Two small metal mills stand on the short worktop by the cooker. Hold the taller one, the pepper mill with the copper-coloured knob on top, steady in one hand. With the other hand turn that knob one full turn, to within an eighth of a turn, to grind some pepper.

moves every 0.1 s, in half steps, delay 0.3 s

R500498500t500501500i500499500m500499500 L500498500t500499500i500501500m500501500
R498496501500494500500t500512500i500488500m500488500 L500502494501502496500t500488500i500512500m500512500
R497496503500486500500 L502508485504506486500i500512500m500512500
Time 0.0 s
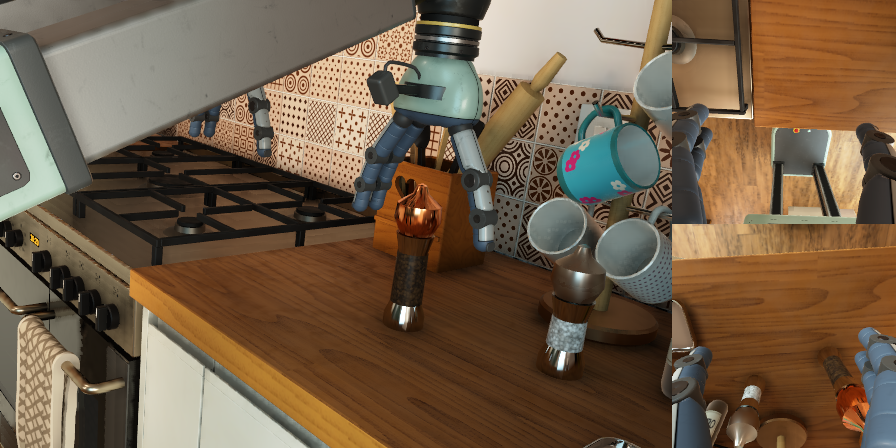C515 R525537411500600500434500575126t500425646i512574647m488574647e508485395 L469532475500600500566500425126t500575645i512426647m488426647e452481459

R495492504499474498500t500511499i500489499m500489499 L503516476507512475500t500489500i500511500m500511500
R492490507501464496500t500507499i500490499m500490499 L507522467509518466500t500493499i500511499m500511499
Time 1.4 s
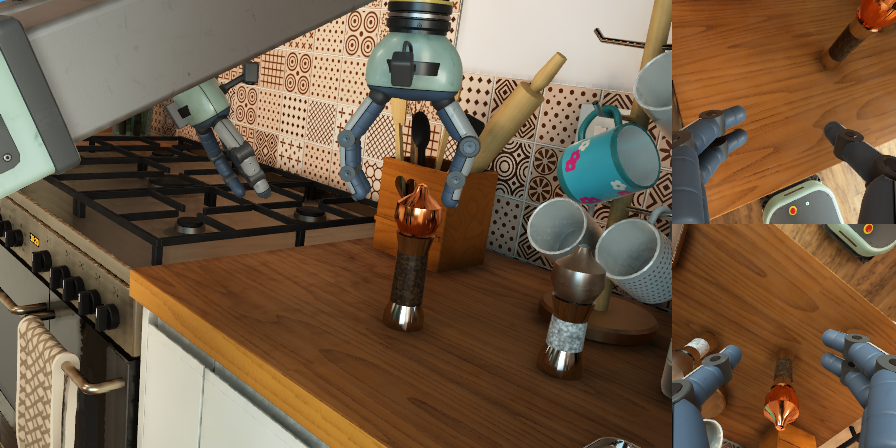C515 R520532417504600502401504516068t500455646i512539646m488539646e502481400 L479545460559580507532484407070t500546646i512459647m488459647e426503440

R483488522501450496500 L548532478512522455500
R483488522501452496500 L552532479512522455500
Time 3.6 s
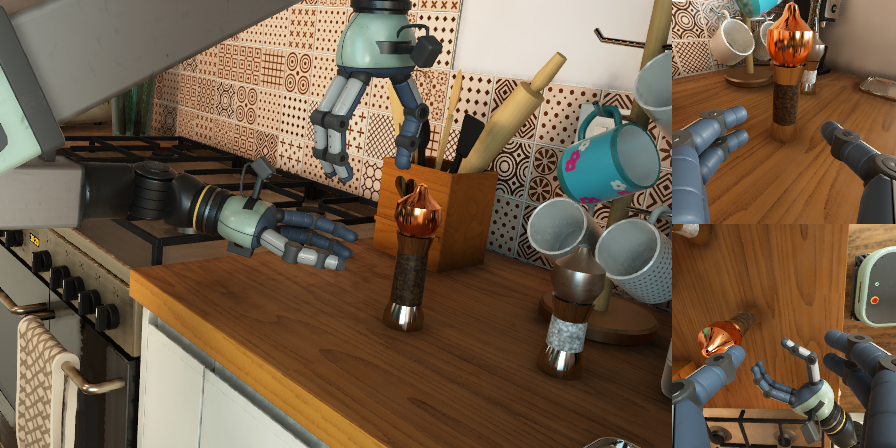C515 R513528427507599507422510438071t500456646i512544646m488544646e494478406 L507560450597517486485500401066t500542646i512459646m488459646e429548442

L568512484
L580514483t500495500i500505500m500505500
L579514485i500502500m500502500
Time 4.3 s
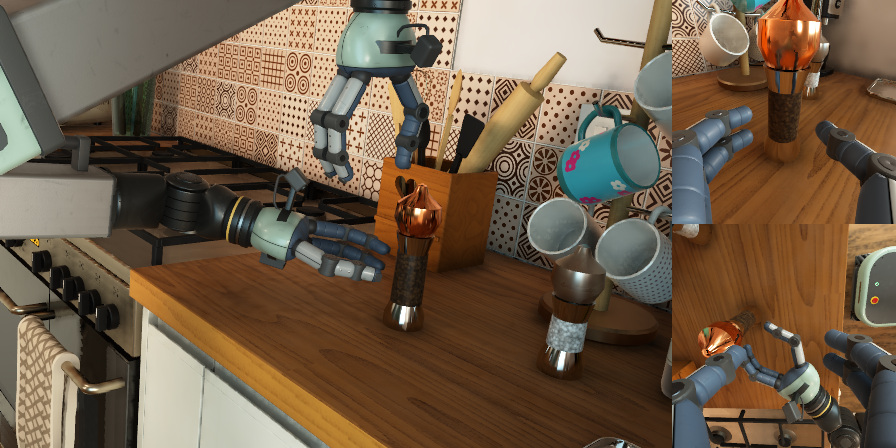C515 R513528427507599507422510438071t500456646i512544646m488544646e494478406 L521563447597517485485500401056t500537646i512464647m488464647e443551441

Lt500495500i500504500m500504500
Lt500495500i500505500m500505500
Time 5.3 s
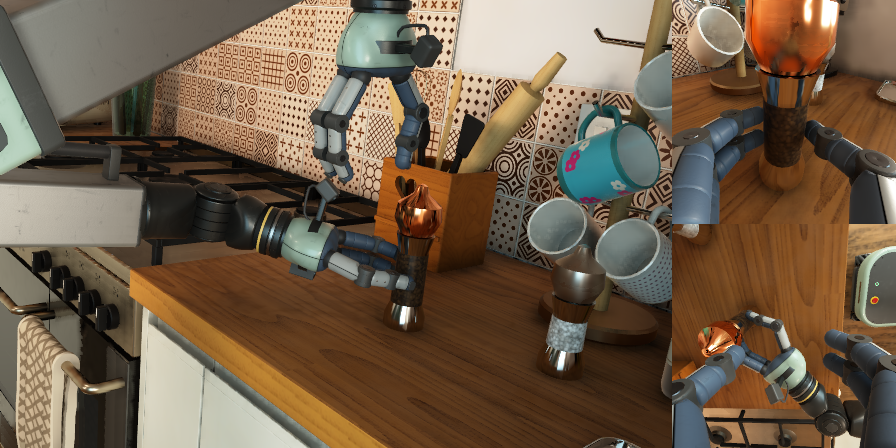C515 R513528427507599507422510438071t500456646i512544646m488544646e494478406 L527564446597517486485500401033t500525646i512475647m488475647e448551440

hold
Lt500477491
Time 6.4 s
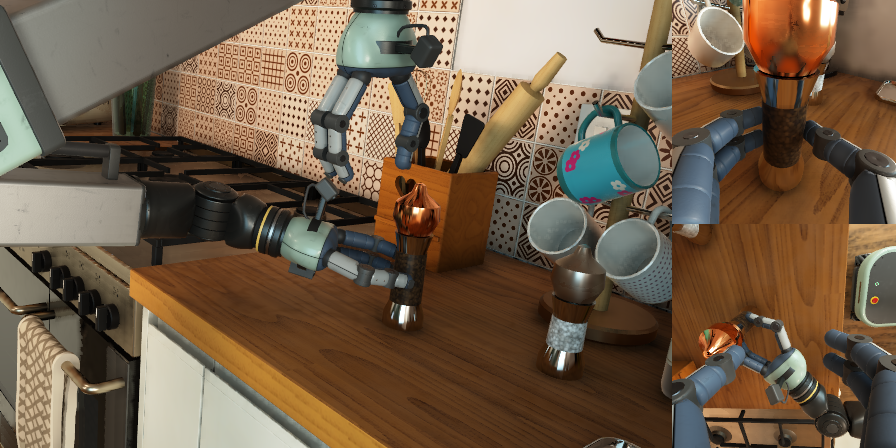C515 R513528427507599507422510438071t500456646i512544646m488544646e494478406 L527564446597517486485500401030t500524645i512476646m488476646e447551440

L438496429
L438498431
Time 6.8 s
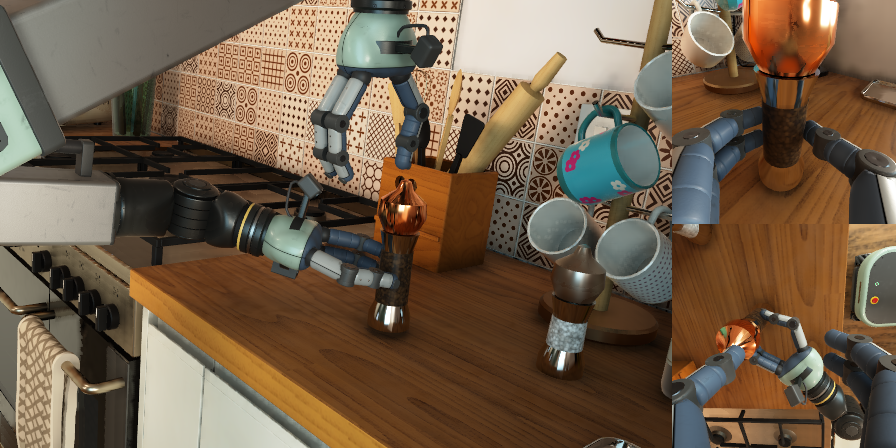C515 R513528427507599507422510438071t500456646i512544646m488544646e494478406 L521562439597517486485500401030t500524645i512476646m488476646e441550433

L478506473
L488506487500502500500
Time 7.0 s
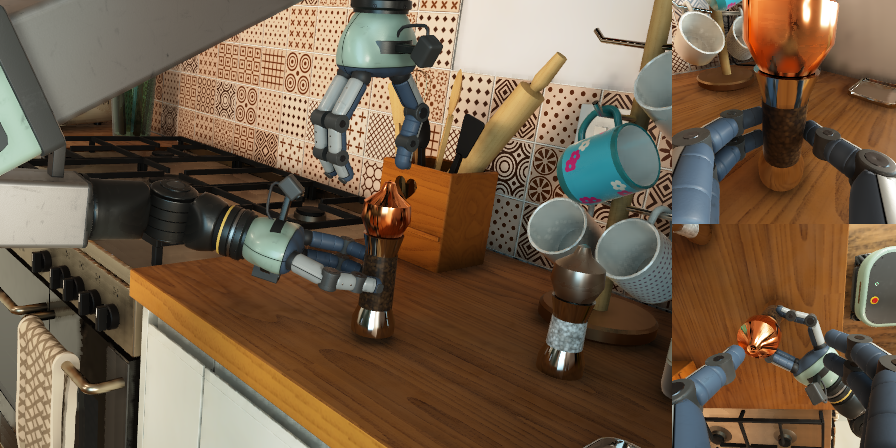C515 R513528427507599507422510438071t500456646i512544646m488544646e494478406 L515562432597517486486500401030t500524645i512476646m488476646e434550426

hold
L498502499
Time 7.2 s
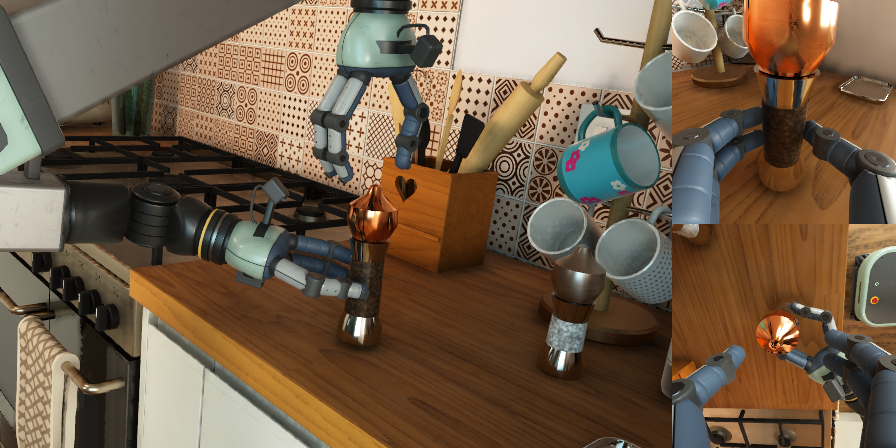C515 R513528427507599507422510438071t500456646i512544646m488544646e494478406 L512563429597517486486500401030t500524645i512476646m488476646e432550424

hold
hold
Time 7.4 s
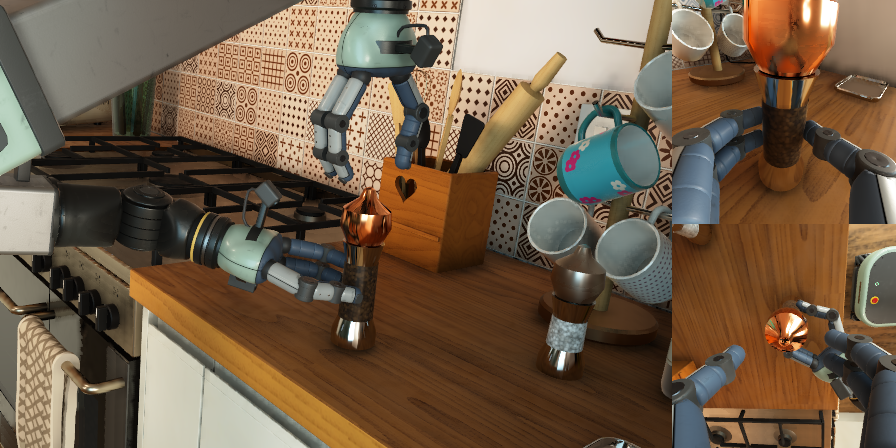C515 R513528427507599507422510438071t500456646i512544646m488544646e494478406 L511563428597517486485500401030t500524645i512476646m488476646e431551423

hold
R500518500499500502500
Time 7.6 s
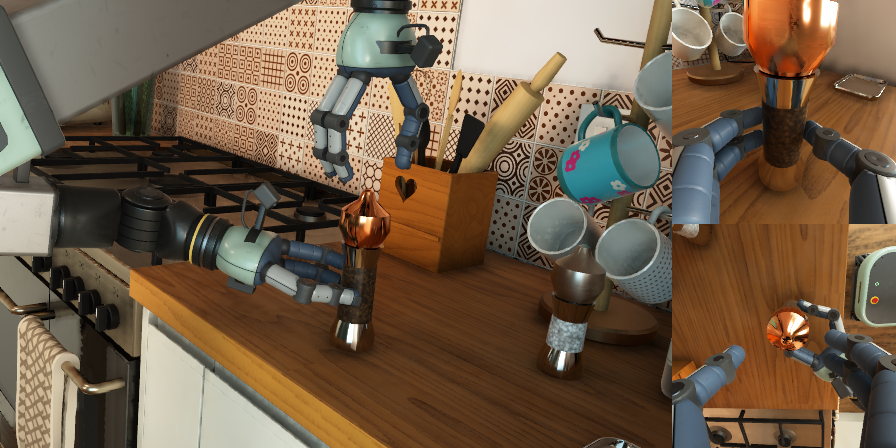C515 R513528427507599507422510438071t500456646i512544646m488544646e494478406 L511564428597517485485500401030t500524645i512476646m488476646e431551423

R502538501495500506500t500501500i500499500m500499500
R502554501492500509500t500505499i500496500m500496500
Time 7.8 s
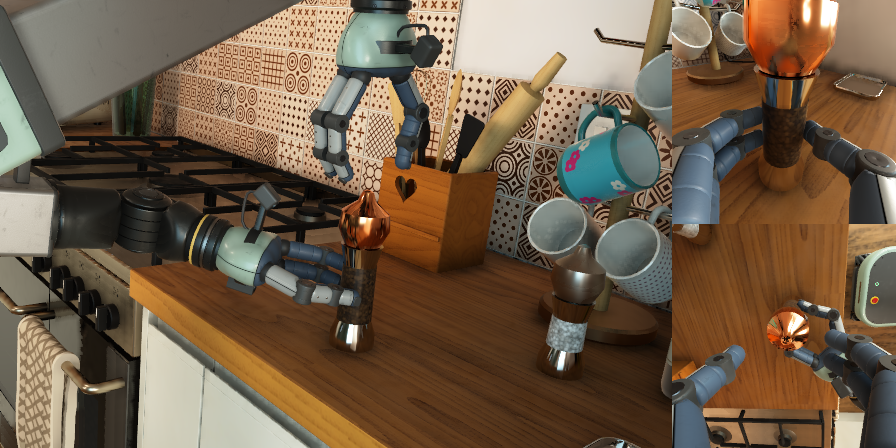C515 R513528427507599507422510438071t500456646i512544646m488544646e494478406 L511564428597517485485500401030t500524645i512476646m488476646e431551423

R502560501490500509500t500505500i500495500m500495500
R500556500492500509500t500505500
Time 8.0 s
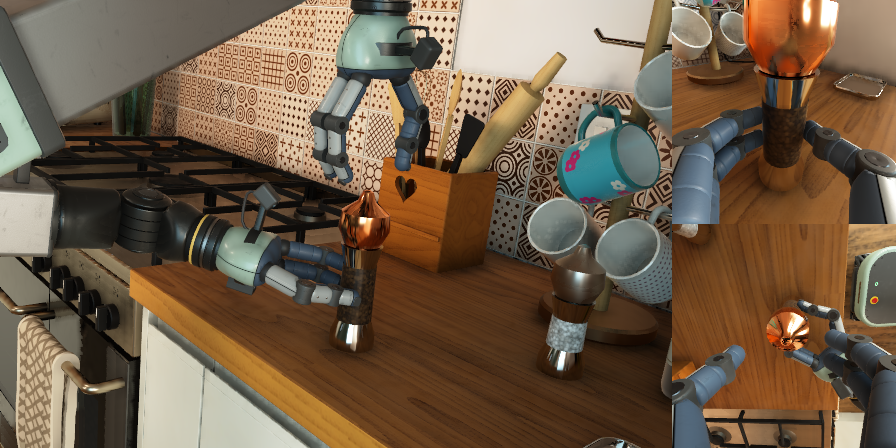C515 R513529427506600507422509438071t500456646i512544646m488544646e494478406 L511564428597517485485500401030t500524645i512476646m488476646e431551423

R500550500492500507500t500512498i500490499m500490499
R500536500t500505500i500495500m500495500
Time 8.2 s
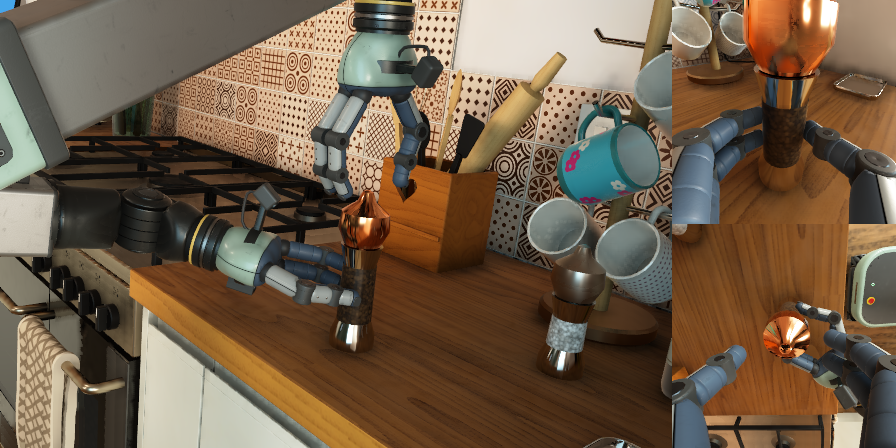C515 R513534427504600505422506438067t500458645i512542646m488542646e495482407 L511564428597517485485500401030t500524645i512476646m488476646e431551423

R500524500t500505500i500495500m500495500
R498514501t500503501i500496501m500496501
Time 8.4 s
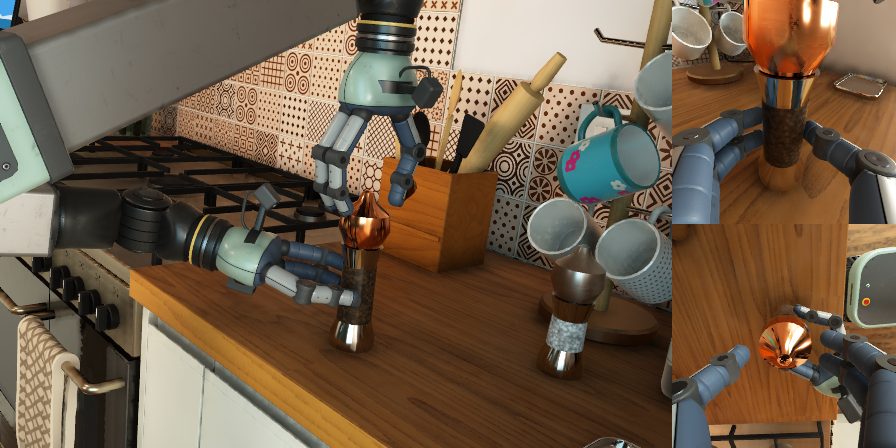C515 R513538427502600502421503438061t500461645i512539646m488539646e496486408 L511564428597517485485500401030t500524645i512476646m488476646e431551423

Rt500504501i500496501m500496501
Rt500499500i500496500m500501500
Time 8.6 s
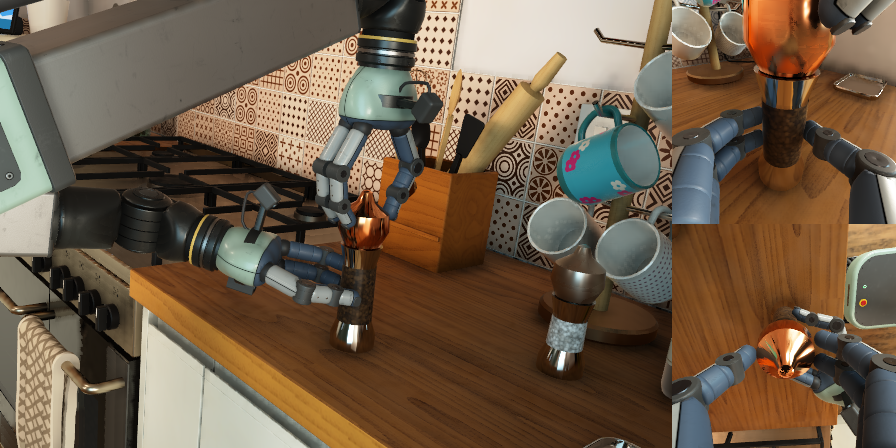C515 R513541427501600501421501438051t500467645i512534646m488534646e497489409 L511564428597517485485500401030t500524645i512476646m488476646e431551423

Rt500507498i500496499m500495499
Rt500517495i500489497m500488497
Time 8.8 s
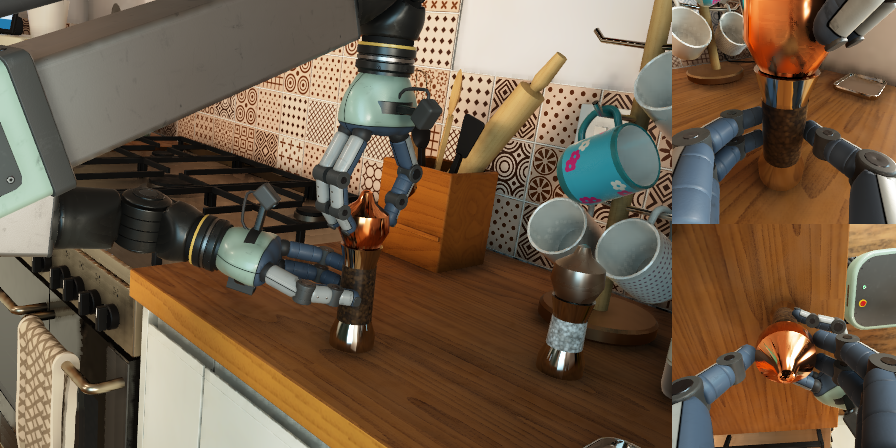C515 R513543427501600500421501438049t500467646i512532647m488533647e497490410 L511564428597517485485500401030t500524645i512476646m488476646e431551423

Rt500525492i500483496m500482496
Rt500525493m500482496
Rt500524493i500482496m500481496
R499498498500504500500
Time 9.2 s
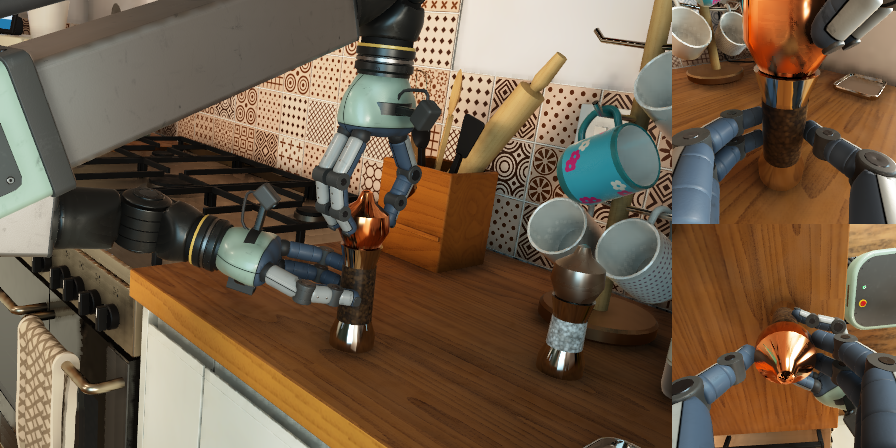C515 R513543427500600500421501438047t500468645i512531646m488532646e497490410 L511564428597517485485500401030t500524645i512476646m488476646e431551423

R499498498501526502500
R499498498501558502500
R499498498500594500500
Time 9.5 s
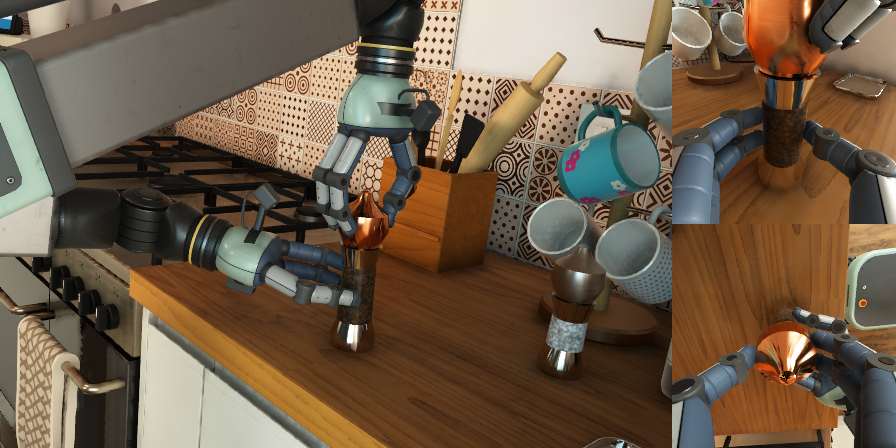C515 R513543427501600500421501438046t500469645i512531646m488532646e497490410 L511564428597517485485500401030t500524645i512476646m488476646e431551423

R500498500498622501500
R498498501498640501500
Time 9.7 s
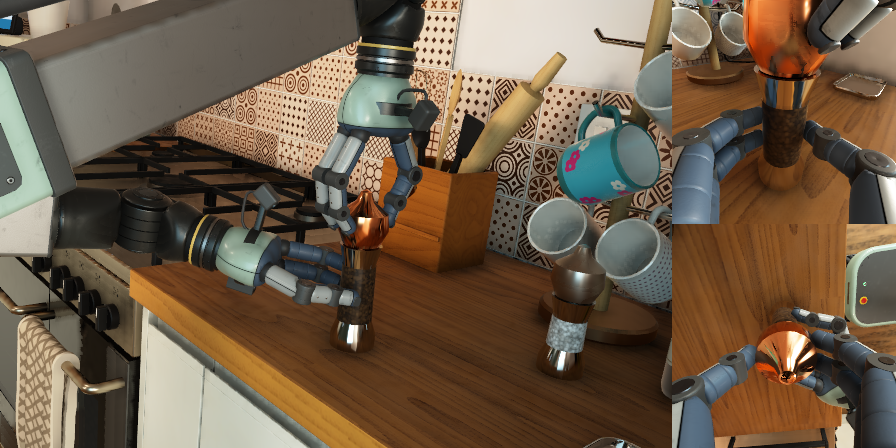C515 R513543427500600500417500444046t500469645i512531646m488532646e497490410 L511564428597517485485500401030t500523645i512476646m488476646e431551423

R498498501500648500500
R498498499500652500500
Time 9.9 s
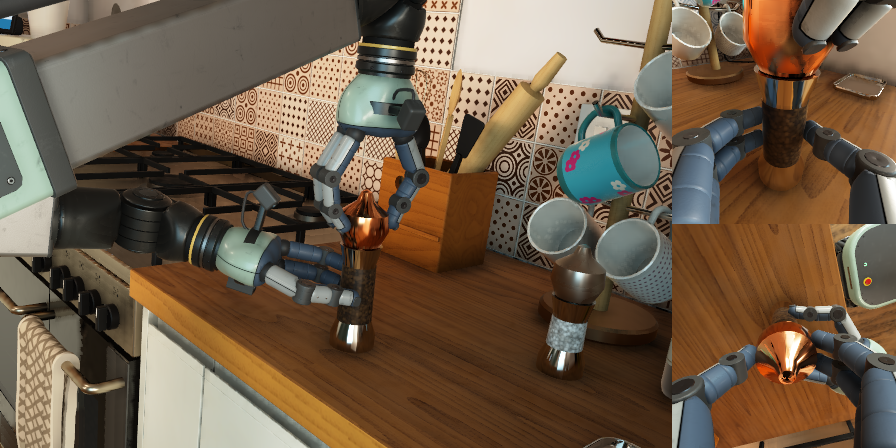C515 R513543427500600500406500467046t500469645i512531646m488532646e498490409 L511564428597517485485500401030t500523645i512476646m488476646e431551423

R499498498500652500500
R500498500500652500500
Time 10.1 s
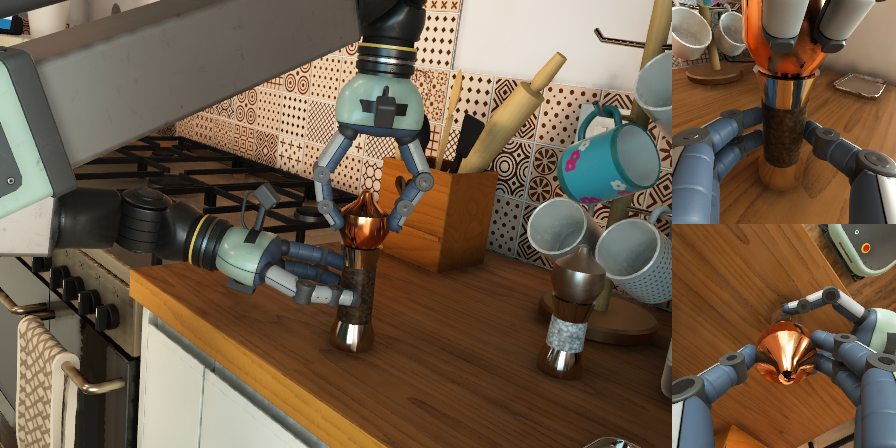C515 R513543427500600500400500505046t500469645i512531646m488532646e498490410 L511564428597517485485500401030t500523645i512476646m488476646e431551423

R500498500500652500500
R500498500500652500500
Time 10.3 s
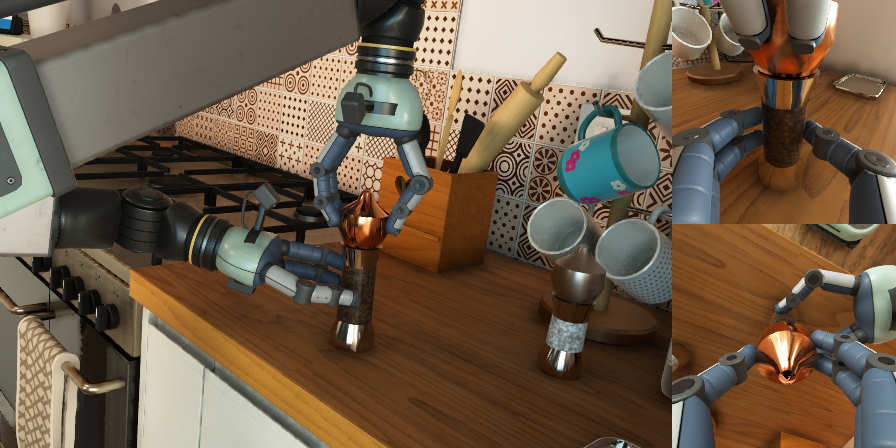C515 R513543427500600500416500554046t500469645i512531646m488532646e497490410 L511564428597517485485500401030t500523645i512476646m488476646e431551423

R500498500500654500500
R500498500500654500500
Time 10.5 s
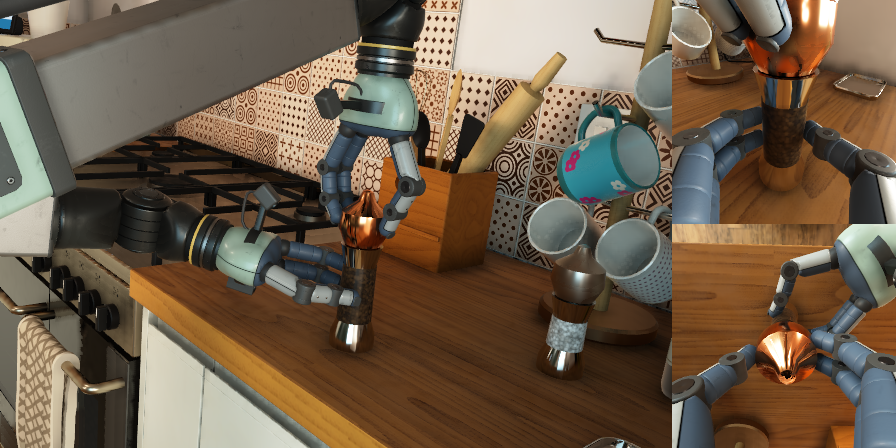C515 R513543427500600500445500583046t500469645i512531646m488532646e497490410 L511564428597517485485500401030t500523645i512476646m488476646e431551423

R500498500500654500500
R500498500500652500500
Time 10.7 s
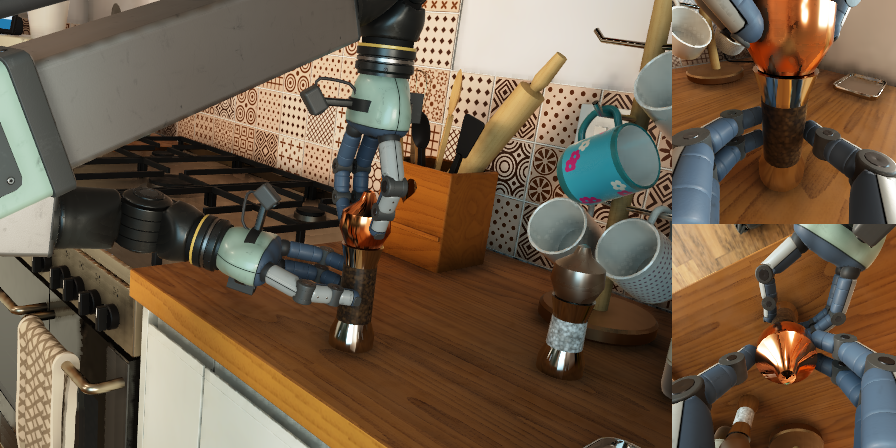C515 R513543427500600500473500596046t500469645i512531646m488532646e497490410 L511564428597517485485500401030t500523645i512476646m488476646e431551423

R500498500500652500500
R499498498500652500500
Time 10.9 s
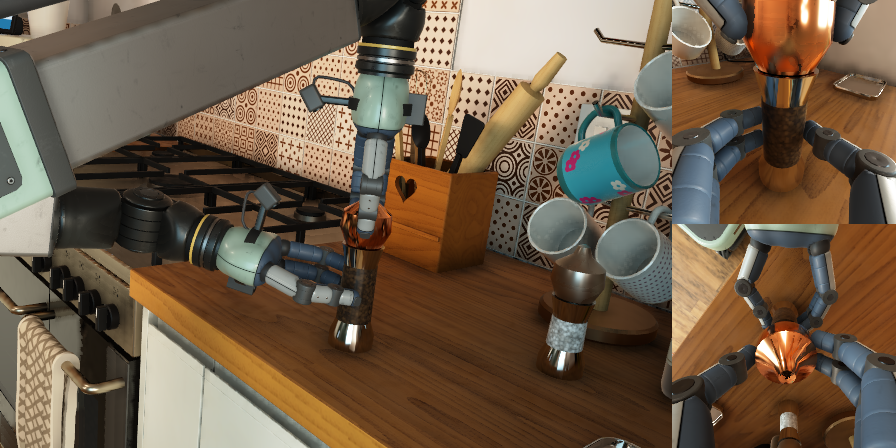C515 R513543427500600500525500597046t500469645i512531646m488532646e498490410 L511564428597517485485500401031t500523645i512476646m488476646e431551423

R499498498500652500500
R499498498500652500500
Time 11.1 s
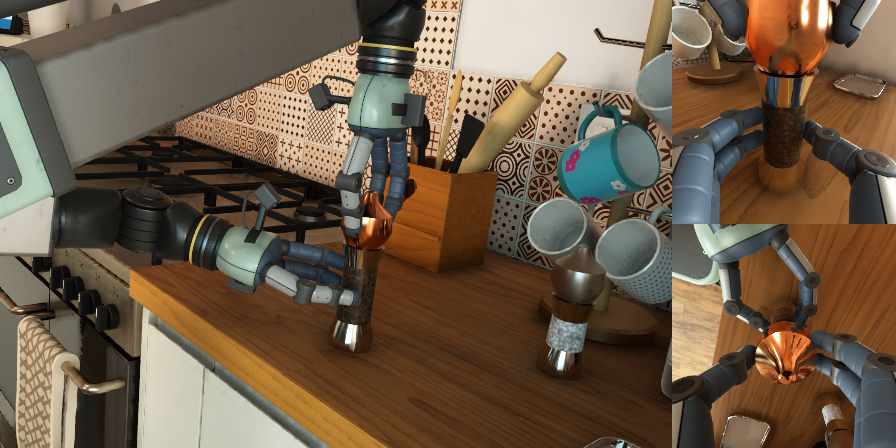C515 R513543427500600500553500585046t500469645i512531646m488532646e498490410 L511564428597517485485500401031t500523645i512476646m488476646e431551423

R500498500500654500500
R500500500500654500500
